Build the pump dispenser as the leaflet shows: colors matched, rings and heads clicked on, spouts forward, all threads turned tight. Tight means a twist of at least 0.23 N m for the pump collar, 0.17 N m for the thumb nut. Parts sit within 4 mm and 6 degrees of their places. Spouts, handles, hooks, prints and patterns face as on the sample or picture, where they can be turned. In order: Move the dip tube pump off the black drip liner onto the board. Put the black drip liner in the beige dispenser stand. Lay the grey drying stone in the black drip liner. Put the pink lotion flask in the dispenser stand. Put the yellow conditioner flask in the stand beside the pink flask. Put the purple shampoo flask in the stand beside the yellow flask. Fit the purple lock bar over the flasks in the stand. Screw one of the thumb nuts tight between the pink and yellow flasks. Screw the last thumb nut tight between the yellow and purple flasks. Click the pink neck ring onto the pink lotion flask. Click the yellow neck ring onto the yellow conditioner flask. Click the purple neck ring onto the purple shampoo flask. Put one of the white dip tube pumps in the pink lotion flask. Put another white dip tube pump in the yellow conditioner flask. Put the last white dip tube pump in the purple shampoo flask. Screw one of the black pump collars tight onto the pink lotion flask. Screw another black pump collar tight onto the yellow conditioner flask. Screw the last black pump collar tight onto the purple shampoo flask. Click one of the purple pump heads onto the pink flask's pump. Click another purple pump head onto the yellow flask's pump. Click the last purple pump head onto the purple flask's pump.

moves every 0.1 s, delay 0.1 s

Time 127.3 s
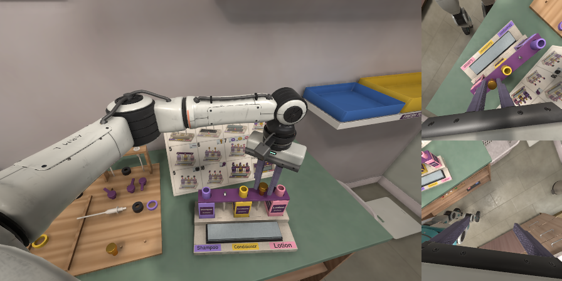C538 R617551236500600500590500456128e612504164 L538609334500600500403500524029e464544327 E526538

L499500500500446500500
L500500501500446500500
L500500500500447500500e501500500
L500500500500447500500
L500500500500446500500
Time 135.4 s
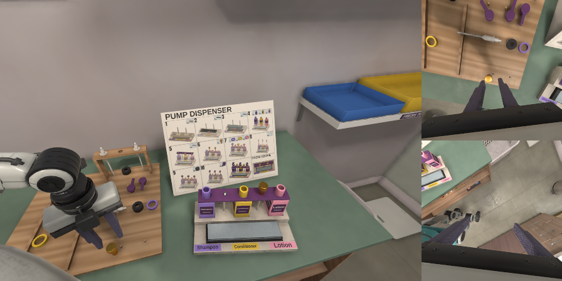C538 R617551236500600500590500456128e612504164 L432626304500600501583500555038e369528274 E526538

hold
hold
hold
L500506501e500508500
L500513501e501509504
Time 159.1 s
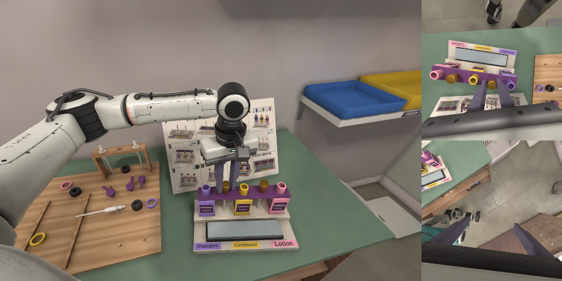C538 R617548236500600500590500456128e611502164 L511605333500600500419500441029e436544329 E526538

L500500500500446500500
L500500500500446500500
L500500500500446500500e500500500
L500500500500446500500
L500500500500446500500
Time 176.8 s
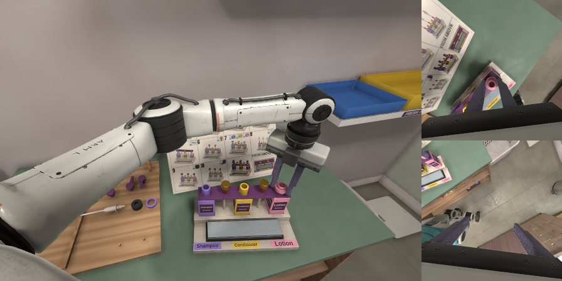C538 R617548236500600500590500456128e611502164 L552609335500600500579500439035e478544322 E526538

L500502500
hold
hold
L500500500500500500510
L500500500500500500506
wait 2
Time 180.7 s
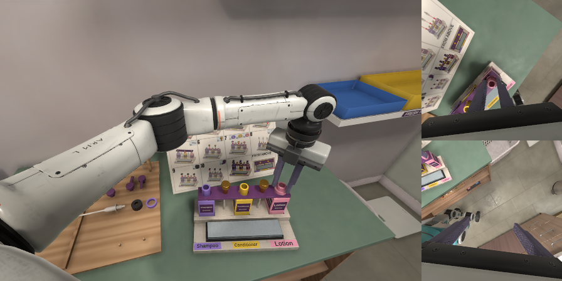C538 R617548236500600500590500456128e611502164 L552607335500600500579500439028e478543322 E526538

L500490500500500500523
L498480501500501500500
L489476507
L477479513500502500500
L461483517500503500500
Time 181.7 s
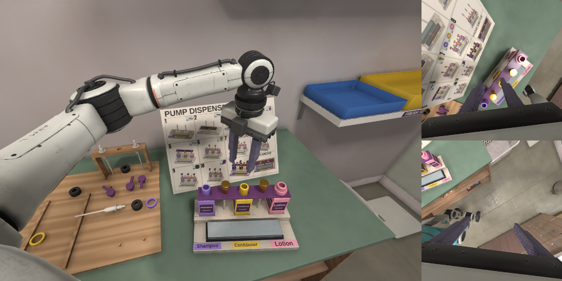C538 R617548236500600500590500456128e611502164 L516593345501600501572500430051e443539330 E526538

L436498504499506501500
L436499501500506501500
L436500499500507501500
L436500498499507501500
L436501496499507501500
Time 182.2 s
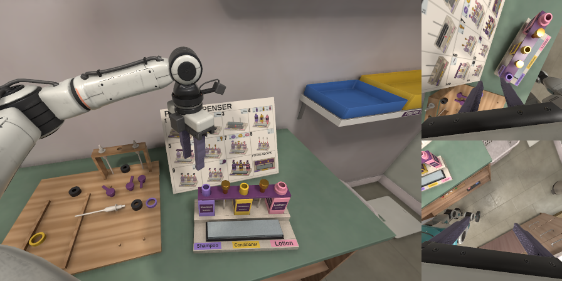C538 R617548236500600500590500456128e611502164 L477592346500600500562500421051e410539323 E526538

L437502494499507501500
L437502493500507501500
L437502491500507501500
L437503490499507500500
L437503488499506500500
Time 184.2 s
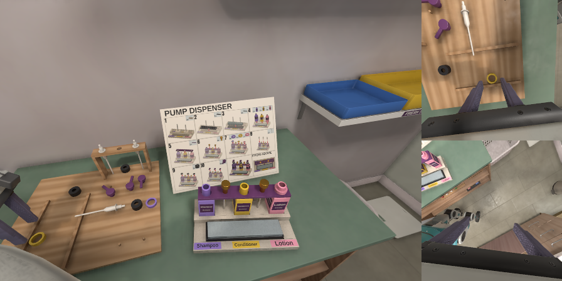C538 R617548236500600500590500456128e611502164 L372630312500600500523500403051e366534243 E526538

L500505500
hold
hold
L500504501
L500510501
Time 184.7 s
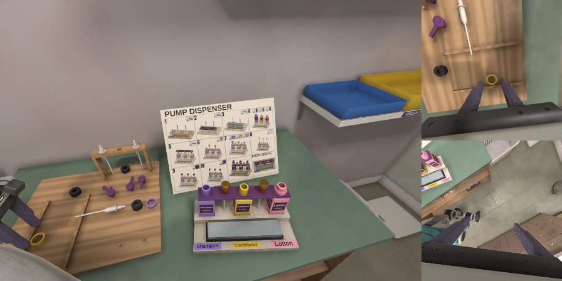C538 R617548236500600500590500456128e611502164 L372632313500600500524500403051e366534244 E526538

L500515501
L500517500
L500515500
L500511500
L500506500
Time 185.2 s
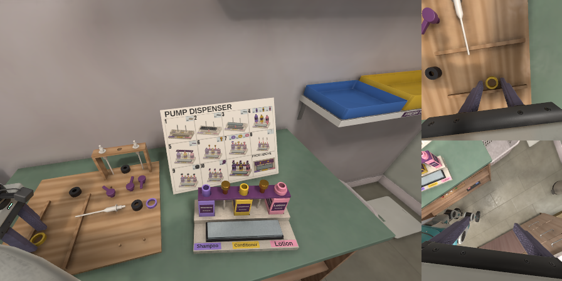C538 R617548236500600500590500456128e611502164 L372639313500600500524500403051e366535247 E526538

hold
hold
hold
L500500500500500500470
hold
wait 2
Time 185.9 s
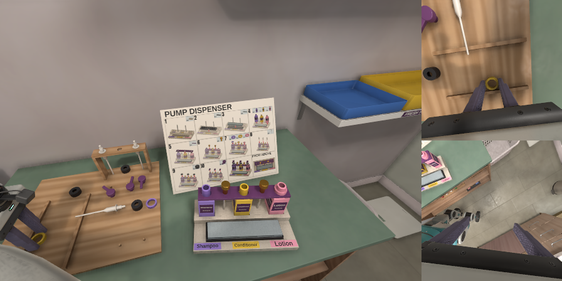C538 R617548236500600500590500456128e611502164 L372639313500600500524500403035e366535248 E526538

hold
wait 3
L501491500
L505483499e501500492
L517480496
L530481495
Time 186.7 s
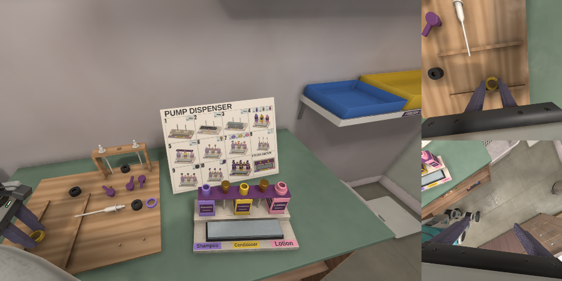C538 R617547236500600500590500456128e611502164 L376633312500600500524500403035e366533245 E526538

L543480495
L552480497e499498504
L554480506500501499500e499504519
L553481517e498507533
L553483522e500508545
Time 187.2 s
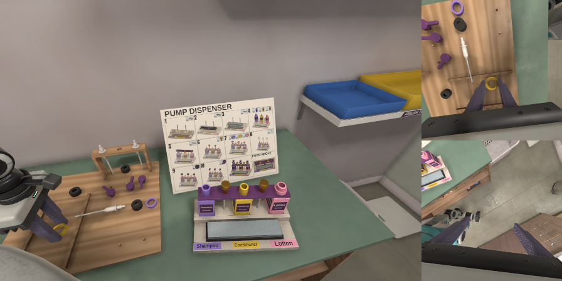C537 R617548236500600500590500456128e611502164 L402622314500600500523500403035e366534251 E526538

L554483525e505507555
L556485523e508507557
L558486519e514507559
L560487514
L561488508500501500500
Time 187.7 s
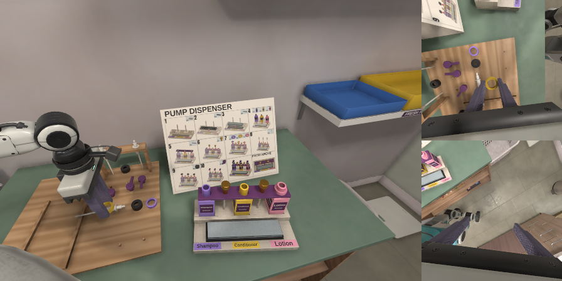C538 R617548236500600500590500456128e611502164 L433614324499600500523500403035e372537282 E526538

L561488503
L561488498
L561488492
L560488487e543498546
L559487483e548495542
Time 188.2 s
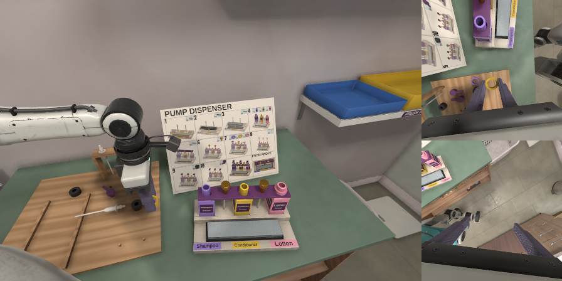C538 R617548236500600500590500456128e611502164 L466608322499600500522500402035e392538311 E526538

L558486479e552494537
L557484477e554492532
L556483479
L555483490500501499500
L555485504
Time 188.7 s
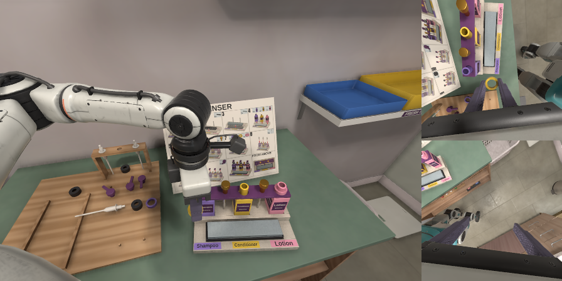C538 R617548236500600500590500456128e611502164 L499598313499600500521500402035e424534327 E526538

L553490520
L550495533
L543502540e535500502
L534509541e529501500
L521515533
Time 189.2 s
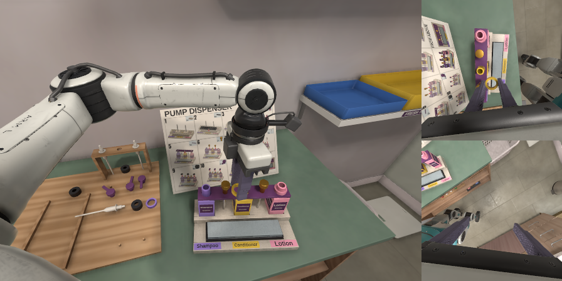C538 R617548236500600500590500456128e611502164 L523598330499600499521499402035e447532330 E526538

L510516521
L503511510
L500505504
hold
hold
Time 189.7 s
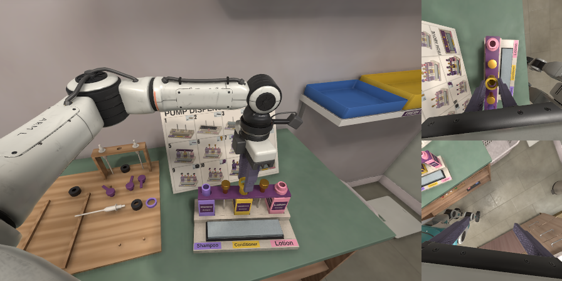C538 R617547236500600500590500456128e611502164 L524602334500600500521500402035e449535330 E526538

hold
L499502500
L500504500
L500505500
L500504500
L500504500
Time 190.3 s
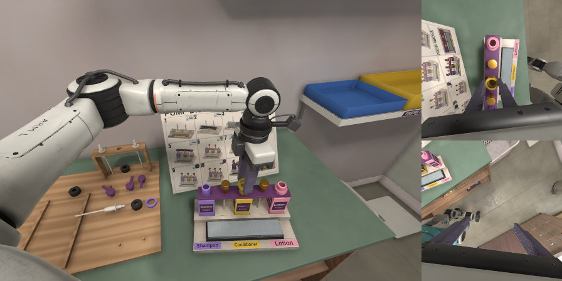C538 R617547236500600500590500456128e611502164 L524604334500600500521500402035e449536330 E526538

L500505500
L500505500
L500505500
L500505500
L500505500
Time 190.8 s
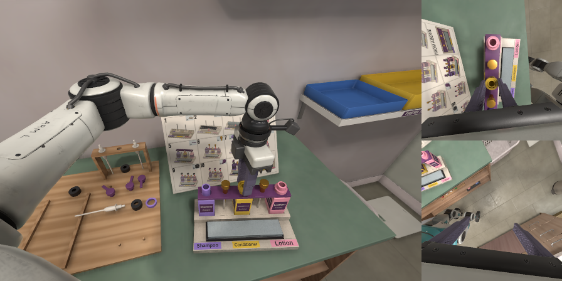C538 R617547236500600500590500456128e611502164 L524606334500600500521500402035e449537330 E526538

L500505500
L500505500
L500504500
L500504500
hold
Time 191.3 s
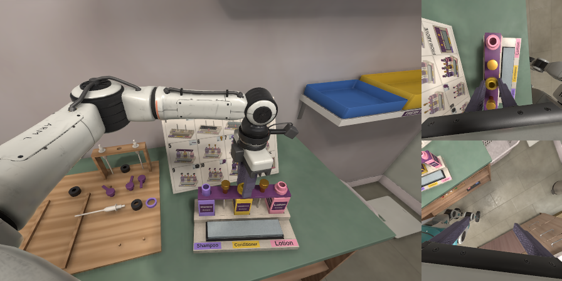C538 R617547236500600500590500456128e611502164 L524609334500600500521500402035e449538330 E526538

L500501500
hold
hold
L500500500500500500510
L500500500500500500507
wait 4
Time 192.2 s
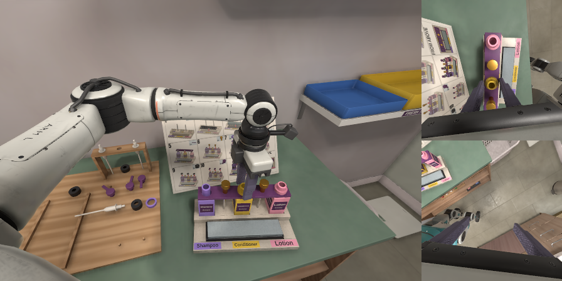C538 R617547236500600500590500456128e611502164 L524609334500600500521500402042e449539330 E526538

L500497500
L500493500
L501492500
L501495500
hold
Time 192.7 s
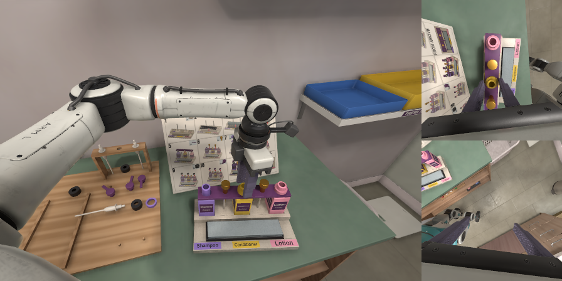C538 R617547236500600500590500456128e611502164 L524606334500600500521500402042e449537330 E526538

hold
hold
L500500500500500500486
hold
hold
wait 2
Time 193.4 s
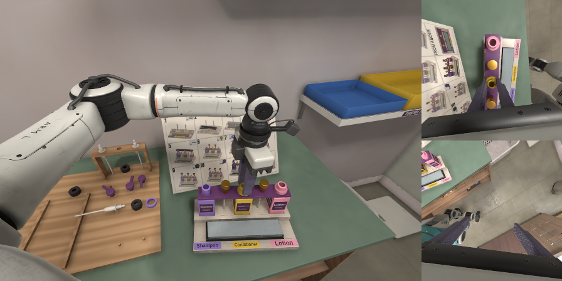C538 R617547236500600500590500456128e611502164 L524606334500600500521500402028e449537330 E526538

hold
L500503500
L500507500
L500511500
L500513500
L499518500
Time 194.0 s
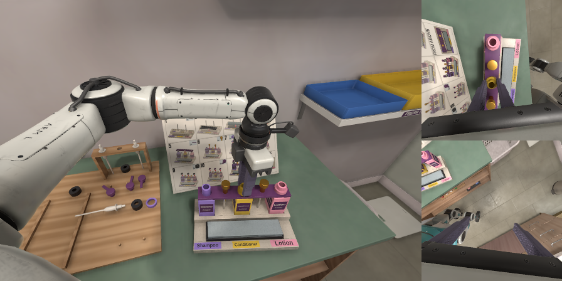C537 R617547236500600500590500456128e611502165 L525608334500600501521501402028e450538330 E526538

L499522500
L499525500
hold
L499521500
L499514500
L499507500
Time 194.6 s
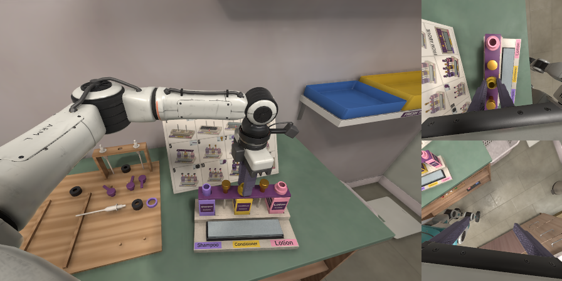C537 R617548236500600500590500456128e611502165 L525608334500600501521501402028e450539330 E526538

L499500500e499497500
L500496500e499493501
L500496500
hold
hold
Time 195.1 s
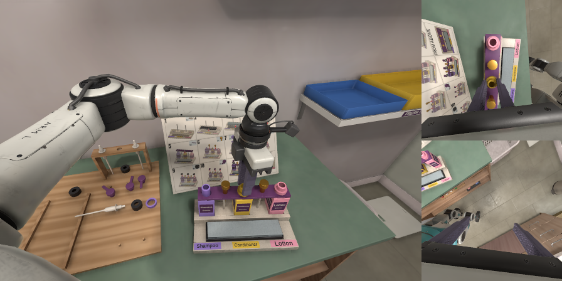C538 R617548236500600500590500456128e611502164 L524607334500600500521500402028e449537330 E526538

hold
L500490500500500500523
L499481500
L493476500
L484478501
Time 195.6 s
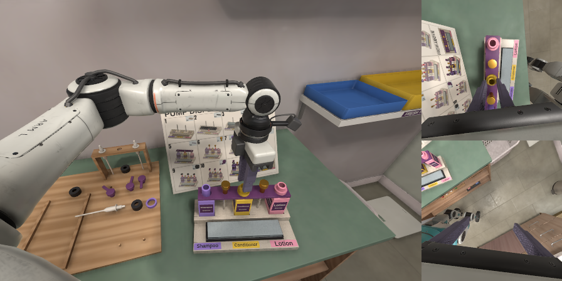C538 R617548236500600500590500456128e611502164 L522599334500600500521500402036e448534330 E526538

L469485503
L456493505
L447500507
L443505508e444501490
L442507508499499500500
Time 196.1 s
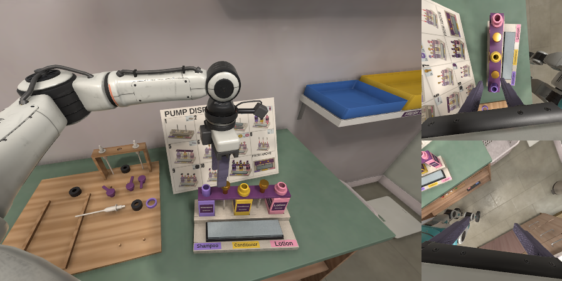C538 R617548236500600500590500456128e611502164 L499597337500600501521500402051e425534327 E526538

L442508508
L442510508
L442511508
L443515507
L446519507500499501500
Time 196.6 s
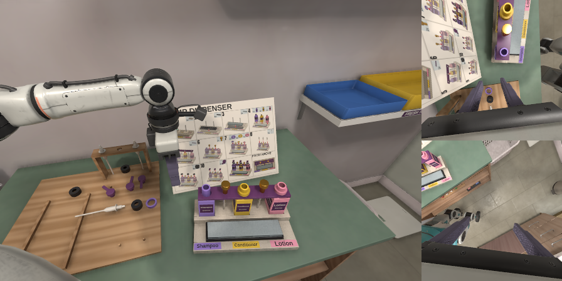C538 R617548236500600500590500456128e611502164 L465604342501600500522500402051e397537315 E526538

L451527505
L459535503
L472543501
L484546500
L492539500
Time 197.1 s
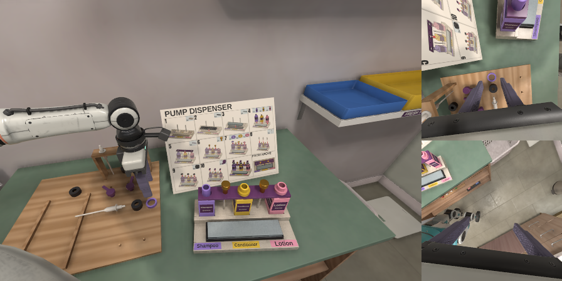C538 R617548236500600500590500456128e611502164 L449625342500600499523499403051e386541304 E526538

L497528500e501501502
L500514500e503499503
hold
L500501500500499500500
L500500500
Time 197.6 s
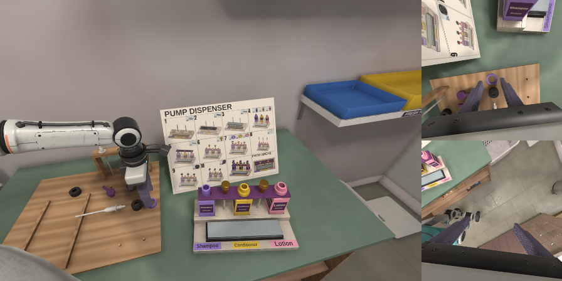C538 R617548236500600500590500456128e611502164 L448630343500600500523500403051e387542305 E526538

hold
L500500500
L500505500
L501510500
L501515500
L501517500
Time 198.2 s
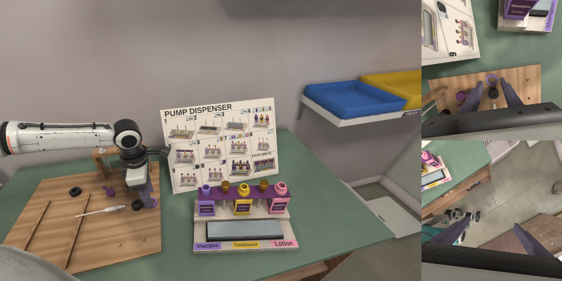C538 R617548236500600500590500456128e611502164 L449634343500600500524500403051e387543306 E526538

L500515499
L500512499
L500506500
hold
L500500500
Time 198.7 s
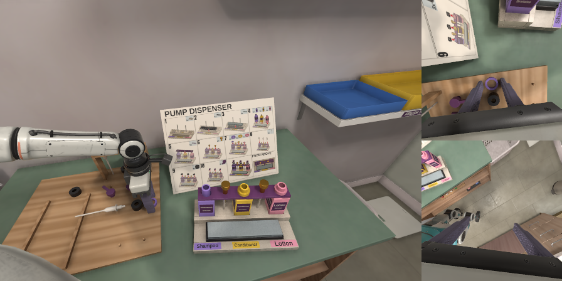C538 R617548236500600500590500456128e611502164 L449639342500600500524500403051e388544307 E526538

hold
L500500500500500500470
hold
hold
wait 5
L500490500
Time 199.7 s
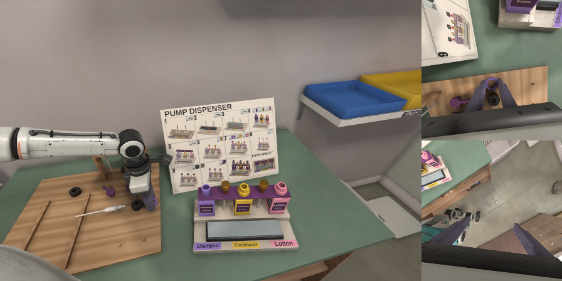C538 R617548236500600500590500456128e611502164 L449639342500600500524500403034e388544307 E526538

L500479500
L500466500
L501456500
L504451499500501500500
L509452496
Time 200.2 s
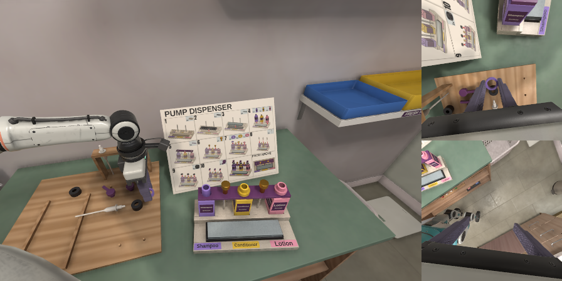C538 R617548236500600500590500456128e611502164 L450617342501600501523500403034e385540304 E526538

L521460492
L534468488
Re500500501 L545476486499501501500e528492527
L551481486
L554484488500501500500
